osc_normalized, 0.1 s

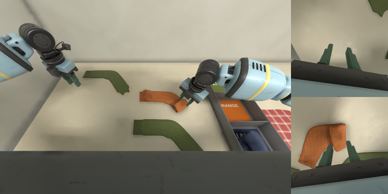R 481 -208 882, 9 7 -99, -76 -65 -11, 37. L 523 344 974, 1 -1 -100, -33 -94 1, 36. Base. Head 0 54. Camera 166 0 1346, 59 0 -81, 0 -100 0

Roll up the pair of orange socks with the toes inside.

[-0.034, -0.032, 0.005, 0.060, -0.061, -0.022, 0.34, 0.000, 0.000, 0.000, 0.000, 0.000, 0.000, 0.34, 0.000, 0.000, 0.000, 0.000, 0.000]
